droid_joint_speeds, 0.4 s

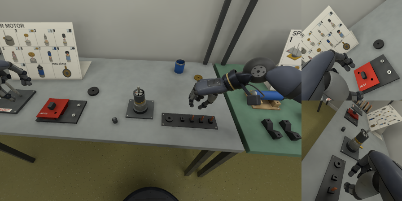R joints 77 68 -80 116 109 -54 -36, 449 -183 115, 2 10 -99, 24 96 11, 7, tips 15 31 124, 15 62 126, 6 44 74, -10 40 66, -21 40 59. L joints 76 97 -59 120 85 -70 26, 435 431 222, 0 -1 -100, -100 0 0, 56, tips 15 -11 124, 24 -82 126, 7 -82 125, -10 -41 66, -21 -39 59. Torso joints 671. Base. Head 0 50. Camera 127 0 529, 64 0 -76, 0 -100 0

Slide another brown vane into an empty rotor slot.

[-0.26, -0.03, -0.15, -0.11, -0.04, 0.23, -0.34, 0.93, 0.000, 0.000, 0.000, 0.000, 0.000, 0.000, 0.000, 0.000, 0.000, 0.000, 0.000, 0.000, 0.000, 0.000, 0.000, 0.00, 0.00, 0.00, 0.00, 0.00, 0.00, 0.00, 0.42, 0.000, 0.000, 0.000, 0.000, 0.000, 0.000, 0.000, 0.000, 0.000, 0.000, 0.000, 0.000, 0.000, 0.000, 0.000, 0.000, 0.000, 0.000, 0.000, 0.00, 0.00]
